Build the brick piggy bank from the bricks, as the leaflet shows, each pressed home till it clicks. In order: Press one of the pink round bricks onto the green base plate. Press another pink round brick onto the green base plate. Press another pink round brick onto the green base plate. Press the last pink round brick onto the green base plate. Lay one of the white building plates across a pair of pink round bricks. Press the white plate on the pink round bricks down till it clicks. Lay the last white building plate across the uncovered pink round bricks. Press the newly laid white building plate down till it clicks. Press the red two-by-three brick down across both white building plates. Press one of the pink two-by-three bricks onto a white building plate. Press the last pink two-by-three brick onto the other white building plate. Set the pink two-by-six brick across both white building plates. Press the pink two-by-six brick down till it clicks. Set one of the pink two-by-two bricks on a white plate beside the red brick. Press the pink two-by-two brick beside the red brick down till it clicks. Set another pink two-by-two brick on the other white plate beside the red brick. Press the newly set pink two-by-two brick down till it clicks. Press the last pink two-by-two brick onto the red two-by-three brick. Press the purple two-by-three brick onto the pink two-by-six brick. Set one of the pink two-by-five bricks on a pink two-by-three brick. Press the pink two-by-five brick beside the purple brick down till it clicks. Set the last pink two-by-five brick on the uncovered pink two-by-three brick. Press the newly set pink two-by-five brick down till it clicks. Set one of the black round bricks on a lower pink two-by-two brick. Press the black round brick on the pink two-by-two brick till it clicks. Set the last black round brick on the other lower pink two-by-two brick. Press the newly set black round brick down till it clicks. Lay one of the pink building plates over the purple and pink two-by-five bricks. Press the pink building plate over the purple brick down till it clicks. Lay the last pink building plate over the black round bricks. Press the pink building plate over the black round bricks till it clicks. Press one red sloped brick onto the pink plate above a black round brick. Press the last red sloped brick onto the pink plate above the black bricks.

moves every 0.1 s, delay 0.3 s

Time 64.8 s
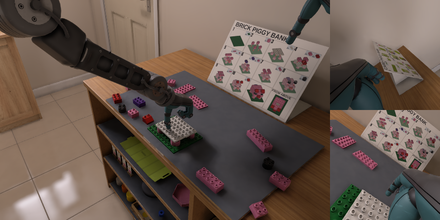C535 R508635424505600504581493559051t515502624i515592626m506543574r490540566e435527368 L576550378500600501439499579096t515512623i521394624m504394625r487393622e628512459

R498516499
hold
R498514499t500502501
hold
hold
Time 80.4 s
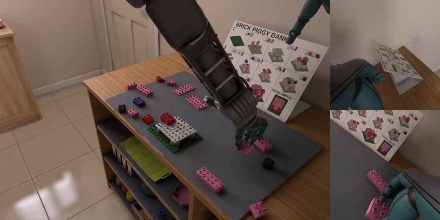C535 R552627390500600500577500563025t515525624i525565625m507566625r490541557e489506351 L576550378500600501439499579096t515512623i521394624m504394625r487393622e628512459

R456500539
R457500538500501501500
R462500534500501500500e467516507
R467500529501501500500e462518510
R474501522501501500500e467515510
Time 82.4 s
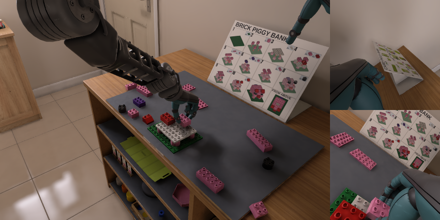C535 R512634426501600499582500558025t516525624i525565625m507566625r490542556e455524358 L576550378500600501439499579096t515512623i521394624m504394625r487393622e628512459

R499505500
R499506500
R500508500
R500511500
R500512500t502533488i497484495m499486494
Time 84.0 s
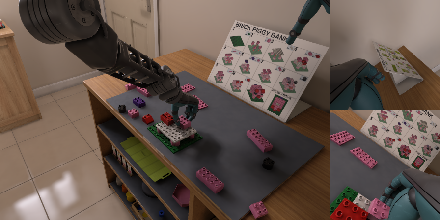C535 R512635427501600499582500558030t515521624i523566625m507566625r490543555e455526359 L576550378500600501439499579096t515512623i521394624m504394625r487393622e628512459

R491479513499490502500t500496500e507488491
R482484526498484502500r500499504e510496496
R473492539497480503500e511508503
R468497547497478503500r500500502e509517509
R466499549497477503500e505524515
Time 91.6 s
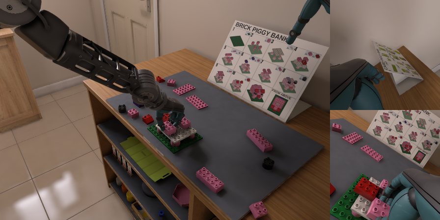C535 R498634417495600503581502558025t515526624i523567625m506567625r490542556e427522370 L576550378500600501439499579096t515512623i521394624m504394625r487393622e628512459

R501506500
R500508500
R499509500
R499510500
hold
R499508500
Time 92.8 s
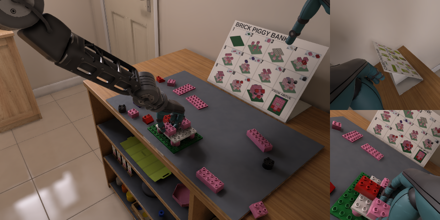C535 R499635417495600503581503558026t515525624i524566625m506566624r490542556e427524370 L576550378500600501439499579096t515512623i521394624m504394625r487393622e628512459

R499497500t500490500i500510500m500510500r500499503
R501492500t500485500i500515500m500516501r500499505
R508484499500501500500t500489500m500511501r500498506
R517479498500503500500t500495500i500506500r500499506
R532484497500504499500r500499505
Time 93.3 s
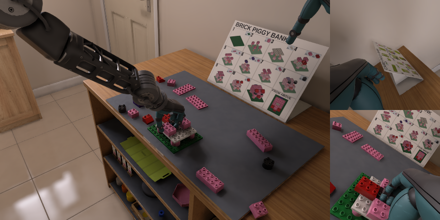C535 R499634417495600502581503558048t515515624i524577626m507578625r490541558e426523370 L576550378500600501439499579096t515512623i521394624m504394625r487393622e628512459

R547493497500504499500t500501500
R557498496500505499500r500500502
R559499496499505499500e534525500
R558500496499505498500
R559500496499505498500
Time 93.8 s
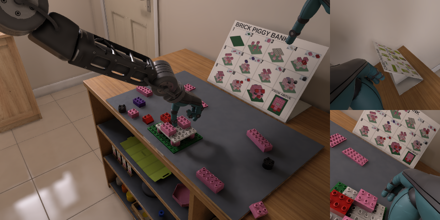C535 R519627416496600503585502552058t515510624i524583626m507583626r490540565e433529371 L576550378500600501439499579096t515512623i521394624m504394625r487393622e628512459

R558500496499505499500
R558500496499505499500
R558500495499505498500
R557501495499505498500
R549507497499505499500
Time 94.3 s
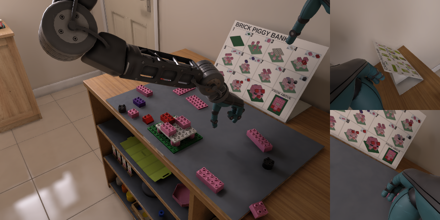C535 R547627414498600502589501545058t515510624i524583626m507583626r490540566e450539372 L576550378500600501439499579096t515512623i521394624m504394625r487393622e628512459

R539514498499504499500
R523519499499503499500
R511520499
R503514500500501499500
hold
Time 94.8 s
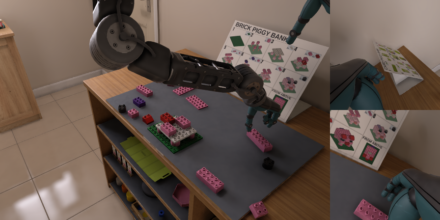C535 R575632412500600500593500537058t515510624i524583626m507583626r490540566e474548379 L576550378500600501439499579096t515512623i521394624m504394625r487393622e628512459

hold
hold
R500506499500501501500t500505500i500496500m500495500
R501512499
R501515500t500505500i500496500m500495500
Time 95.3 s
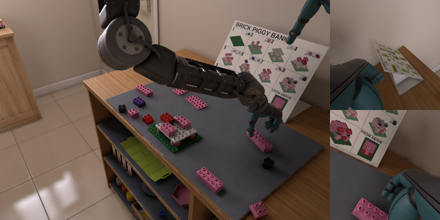C535 R575636412501600500593499536058t515510624i524583626m507583626r490540566e475549381 L576550378500600501439499579096t515512623i521394624m504394625r487393622e628512459

R500514500t500504500i500495500m500494500
R500510500t500504500i500495500m500494500
R500505500t500504500i500494500m500494500
R500502500499500500500t500504500i500494500m500494500
Rt500504500i500494500m500494500
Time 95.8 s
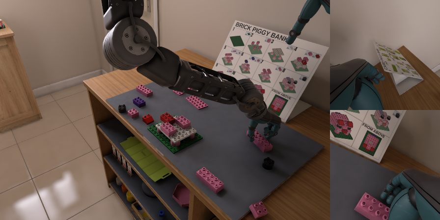C535 R576643412500600501594500535043t515517624i524576626m507574626r490540566e478550383 L576550378500600501439499579096t515512623i521394624m504394625r487393622e628512459

Rt500504500i500494500m500494500
Rt500504500i500494500m500494500
Rt499500500i500493500m500499500
Ri500493500m500500499
Rt500512497i499495498m499493497r500500499
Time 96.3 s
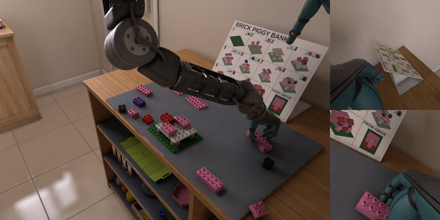C535 R576643412500600500594500535029t515522625i524567626m507566626r490540566e478550384 L576550378500600501439499579096t515512623i521394624m504394625r487393622e628512459

Rt502524494i498492497m499488496r500500497
R500497500t504532490i498488495m499486494
R499492500500501500500i498487495r500500497
R497481500501507500500i498486495m500485494r500500497
R491472501501514500500r500500497
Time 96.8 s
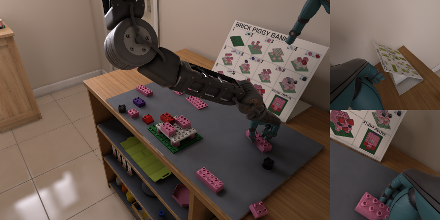C535 R576643412500600500594500535026t515523624i523564626m506564625r490540564e478550384 L576550378500600501439499579096t515512623i521394624m504394625r487393622e628512459

R476469501500522500500t502529490r500500497
R460473500499527501500e440509525
R448483500499530501500r500501497e436505532
R444492500500531500500
R441498501500531500500
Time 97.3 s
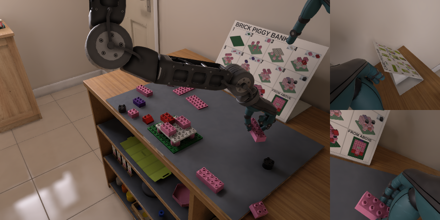C535 R568631412500600501599500511026t516524624i523565625m507564625r490540559e465553388 L576550378500600501439499579096t515512623i521394624m504394625r487393622e628512459

R440501501499531500500r500501499
R441502502499531500500
R442501502500530500500
R446501502500528501500r500501499e466481533
R453502502500524501500
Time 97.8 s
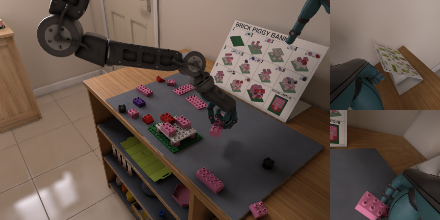C535 R534627412501600500586500450026t516524624i523565625m507564625r490542556e427550413 L576550378500600501439499579096t515512623i521394624m504394625r487393622e628512459

R465503502499518501500
R475503502499513501500
R487503501500507500500
hold
hold
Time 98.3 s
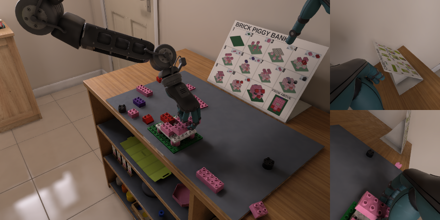C535 R512628413500600500560500420026t516524624i523565625m507564625r490543556e413541426 L576550378500600501439499579096t515512623i521394624m504394625r487393622e628512459

hold
R502501501497498502500
R504503501495497503500
R504509501497498502500
R501515501
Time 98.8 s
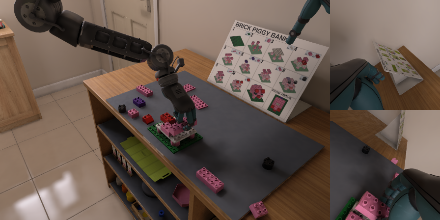C535 R511628413499600498559499420026t516524624i523565625m507564625r490543556e413541427 L576550378500600501439499579096t515512623i521394624m504394625r487393622e628512459

R499512501
R500507501
Ri499486496m498484493
R500501499
hold
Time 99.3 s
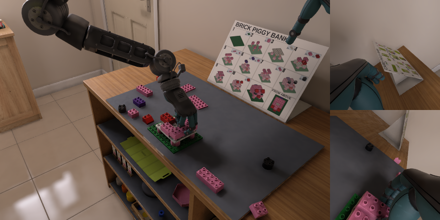C535 R512634414498600496561498421026t516524624i523565625m507564625r490543556e416544429 L576550378500600501439499579096t515512623i521394624m504394625r487393622e628512459

hold
R499500500
R498500501501500499500
hold
R500501500
R501503500
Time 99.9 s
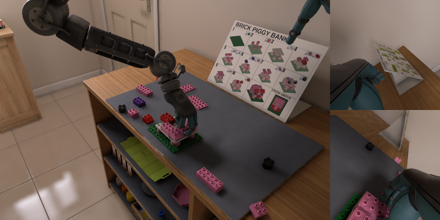C535 R512634413498600496561498421026t516524624i524565626m506564625r490543556e416543429 L576550378500600501439499579096t515512623i521394624m504394625r487393622e628512459

R500504500
R500504500
R500505500
R499505501
R499505501
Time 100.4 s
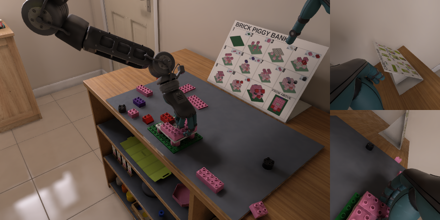C535 R512634413499600497561498421025t515523624i524564626m505564625r490543556e416544429 L576550378500600501439499579096t515512623i521394624m504394625r487393622e628512459

hold
hold
R499502500
R499500500500499500500
R499499500
R499498500
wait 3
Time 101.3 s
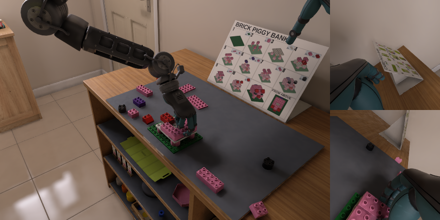C535 R511634413499600497561498421026t515523624i524564626m505564625r490543556e416543428 L576550378500600501439499579096t515512623i521394624m504394625r487393622e628512459

hold
R501500501501501499500
hold
R500501500
R500502500
R500503500
R500504500
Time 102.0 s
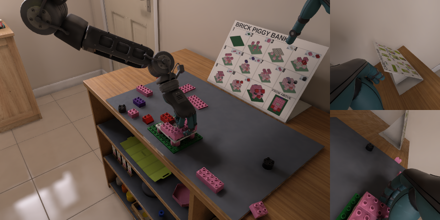C535 R511634414500600498561498421026t515523624i524564626m505564625r490543556e416543428 L576550378500600501439499579096t515512623i521394624m504394625r487393622e628512459

R500505500
hold
hold
hold
R499502500t501515497i499493498m500492497
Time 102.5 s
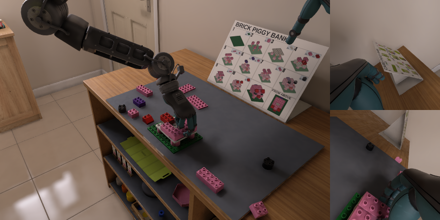C535 R512635414500600498561498421025t515523624i524564626m505563625r490543556e416543429 L576550378500600501439499579096t515512623i521394624m504394625r487393622e628512459

R499500500t501500500i500499500m500499500
Rt500498500i500502500m500502500
R499499500t500496500i500504500m500504500
R500496500t500491500i500513500m500512500r500499502
R500493500t500481499i500524499m500524499r500499505e498498495
R500489500t500483500i500523500m500523500r500499506
R500486499r500499506
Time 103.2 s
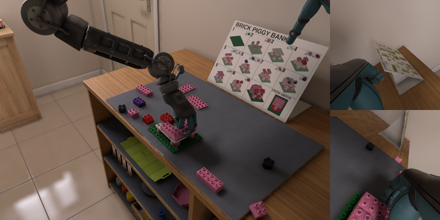C535 R511634414500600498561498421033t515519624i524568626m506567625r490543556e415543429 L576550378500600501439499579096t515512623i521394624m504394625r487393622e628512459

R502487496r500499505
R505490492499500499500t500499500r500499504
R510495486498501498500
R514499482498501497500m501500500
R513503483498501497500
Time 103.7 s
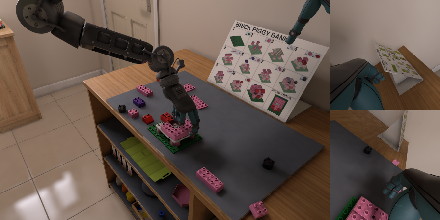C535 R512629413500600498561498421076t515501624i524593626m506592625r490541564e414542427 L576550378500600501439499579096t515512623i521394624m504394625r487393622e628512459

R508505487
R503504494
hold
R500505501
R500510501
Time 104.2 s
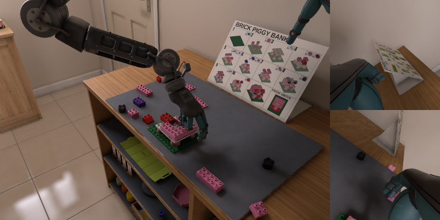C535 R518629404504600494559493420077t515501624i524593626m507592625r490540566e417545425 L576550378500600501439499579096t515512623i521394624m504394625r487393622e628512459

R500513500
R500515500
R498519501t501502501
R497521502t501504501
Rt503506501
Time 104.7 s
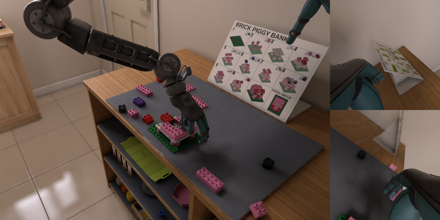C535 R518631404504600495559494420079t514498624i524593626m507592625r490540566e419546425 L576550378500600501439499579096t515512623i521394624m504394625r487393622e628512459

Rt504508501
R493518503495501498500t504509502
Rt505508502
Rt505509502
Rt506510502
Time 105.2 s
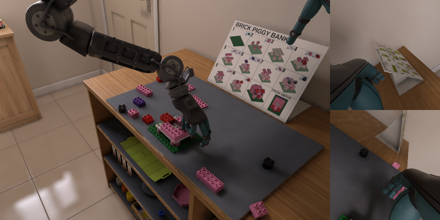C535 R519633404502600499560498420080t512497624i524593626m507592625r490540566e420547424 L576550377500600501439499579096t515512623i521394624m504394625r487393622e628512459

R494516503t506511502
R497505502t507512502e499499504
R499493500t507512502
R502487498t507510501
R503485498t503504500
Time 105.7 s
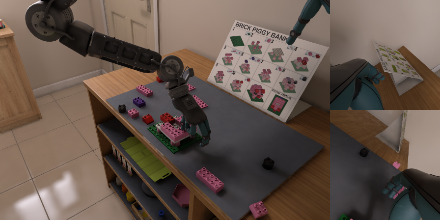C535 R518632405501600499560499420077t513501624i524593626m507592625r490540566e420546424 L576550378500600501439499579096t515512623i521394624m504394625r487393622e628512459

R500482499t497495499
R499481500t496492499
R500487500t496493499
hold
hold
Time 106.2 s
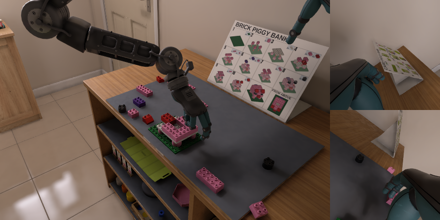C535 R519624404504600494559493420073t517505625i524593626m507592625r490540566e417544424 L576550378500600501439499579096t515512623i521394624m504394625r487393622e628512459

hold
R500500500i499500500m500499500
Rt500497500i497504500m499487497
Rt500492500i495508499m498465482
Rt500489499i493511498m499458463
Rt500490499i494508498m501469455
hold
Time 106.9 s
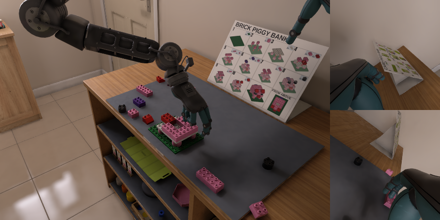C535 R519623404504600494559493420075t515499624i522596626m506583623r490540566e417544424 L576550378500600501439499579096t515512623i521394624m504394625r487393622e628512459

Rm501497487
Rm500499497
Rm500500499
hold
hold
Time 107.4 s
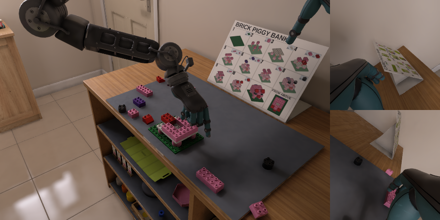C535 R519623404504600494559493420072t515488623i515605624m506543575r490540566e417544424 L576550378500600501439499579096t515512623i521394624m504394625r487393622e628512459

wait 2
R489499509500492500500t500516501i500485501
R478498519501483500500t500517500i500483498
R467499527501476500500t500514497i500486495e471468472
R463500532500472500500t500510491i501486483e472463468
R460500534500470500500t501511484i501488485
R460500534501469500500t501510486i501490490
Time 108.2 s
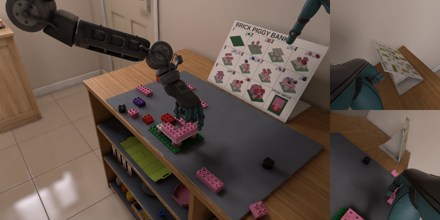C535 R511622411505600496575494435046t515504623i515588622m506544574r490540566e408535417 L576550378500600501439499579096t515512623i521394624m504394625r487393622e628512459

R460500534501469501500t501511492i501491498
R460500535501469501500t500510497i500495500
R460501535501469500500t500505499i500496500
R460502534500469500500
R460505534500469501500i500499500
